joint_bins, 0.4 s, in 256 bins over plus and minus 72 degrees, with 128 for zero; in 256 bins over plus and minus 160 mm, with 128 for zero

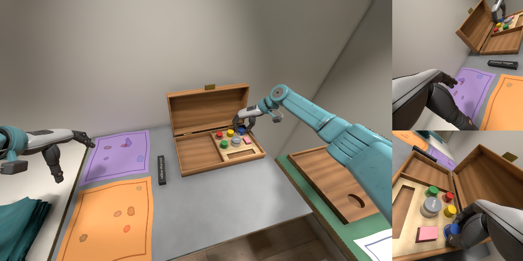R joints 69 45 -53 53 96 -66 -58, 620 -357 42, -1 2 -100, 60 80 1, 22, tips 15 29 124, 21 67 125, 4 65 125. L joints 48 48 -21 121 58 -90 17, 502 250 169, 0 0 -100, -91 42 0, 96, tips 15 12 123, 21 -106 124, 4 -106 125. Torso joints 244. Base. Head -14 43. Camera 174 -20 523, 70 -18 -69, -25 -97 0

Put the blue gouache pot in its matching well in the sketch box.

128 128 128 128 128 128 128 76 127 114 131 129 138 130 128 134 129 128 128 128 128 128 128 128 255 128 128 128 128 128 128 128 128 128 128 128 128 128 128 128
